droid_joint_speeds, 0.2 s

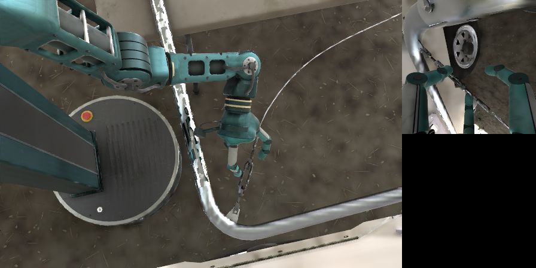R joints 0 17 54 -63 -99 -43, 432 -180 754, 8 -55 -83, 55 72 -42, 73, tips 0 -45 152, 38 22 153, -39 22 152. Torso joints 716. Camera 293 -299 1618, 5 23 -97, 98 -21 0

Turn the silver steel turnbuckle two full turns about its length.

[0.02, -0.19, 0.11, -0.07, 0.37, 0.03, 0.52, 0.000, 0.000, 0.000, 0.000, 0.000, 0.000, 0.000, 0.000, 0.000, 0.000]
